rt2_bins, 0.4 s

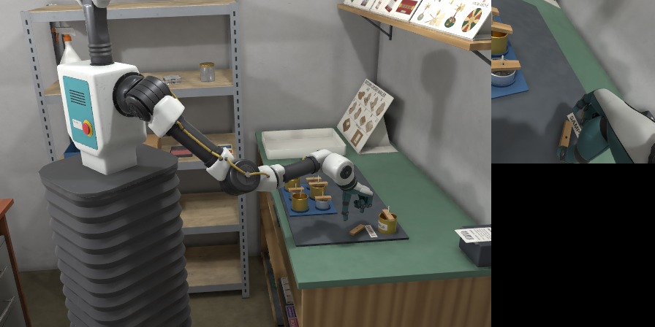R 543 -517 70, -1 0 -100, 99 -15 -1, 44, tips 15 6 125, 15 87 125, 6 43 74, -10 40 66, -21 39 60. Base. Camera -765 -1284 850, 67 64 -37, 68 -73 -3

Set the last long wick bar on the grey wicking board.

0 123 113 109 128 128 152 139 128 128 128 128 128 128 128 128 128 128 128 128 128 128 128 128 128 128
